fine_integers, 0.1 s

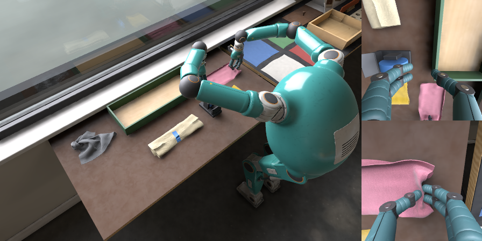R 567 -113 18, 0 3 -100, 2 -100 -3, 0, tips 0 -8 143, 12 9 145, -12 9 145. L 508 243 134, 0 -1 -100, 100 -1 0, 37, tips 0 28 146, 12 -26 147, -12 -26 147. Base. Camera -252 902 1119, 49 -34 -80, -59 -80 -2
56663,-11252,1810,-31102,-241,-23,7,0,-840,14300,1152,856,14486,-1151,897,14500,50767,24345,13378,22290,22069,-181,3687,0,2770,14575,1152,-2606,14678,-1152,-2647,14701,0,0,0

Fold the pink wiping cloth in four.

56596,-11014,2885,-31097,-245,-39,0,0,83,13875,1152,103,14184,-1151,115,14192,50757,24345,13389,22290,22068,-179,3727,0,2696,14569,1151,-2620,14670,-1152,-2616,14692,8,-2,-1
